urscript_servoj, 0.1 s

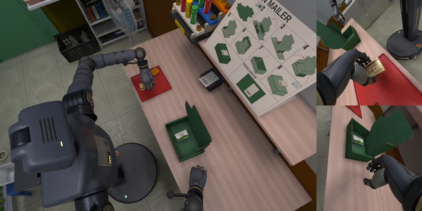R joints 17 50 -22 119 65 -66 -28, 470 -210 968, 18 -2 -98, 47 88 7, 29, tips 14 25 125, 21 69 125, 4 69 126, -13 70 122, -27 73 109. L joints 2 68 -6 94 105 -86 -88, 385 414 939, 0 1 -100, 3 100 1, 46, tips 16 -13 124, 21 -74 126, 4 -74 125, -12 -73 121, -28 -70 109. Torso joints 778. Base. Camera 353 -186 1926, 6 40 -91, 95 -31 -7
servoj([0.2953, 0.8810, -0.3858, 2.0758, 1.1381, -1.1481, -0.4919]) # right
rq_move(178) # right
set_thumb([0.014, 0.025, 0.125]) # right
set_index([0.021, 0.069, 0.125]) # right
set_middle([0.004, 0.069, 0.126]) # right
set_ring([-0.013, 0.070, 0.122]) # right
set_little([-0.027, 0.073, 0.109]) # right
servoj([0.0309, 1.1926, -0.1056, 1.6430, 1.8245, -1.4945, -1.5289]) # left
rq_move(133) # left
set_thumb([0.016, -0.013, 0.124]) # left
set_index([0.021, -0.074, 0.126]) # left
set_middle([0.004, -0.074, 0.125]) # left
set_ring([-0.012, -0.073, 0.121]) # left
set_little([-0.028, -0.070, 0.109]) # left
set_torso([0.778])
set_base([0.000, 0.000, 0.0000])

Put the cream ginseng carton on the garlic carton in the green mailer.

servoj([0.2933, 0.8823, -0.3843, 2.0759, 1.1402, -1.1464, -0.4933]) # right
rq_move(176) # right
set_thumb([0.015, 0.025, 0.125]) # right
set_index([0.021, 0.070, 0.125]) # right
set_little([-0.027, 0.072, 0.109]) # right
servoj([0.1456, 1.1099, -0.1951, 1.7694, 1.7326, -1.4362, -1.2986]) # left
rq_move(172) # left
set_thumb([0.016, -0.025, 0.123]) # left
set_index([0.021, -0.065, 0.124]) # left
set_middle([0.004, -0.072, 0.125]) # left
set_ring([-0.012, -0.071, 0.121]) # left
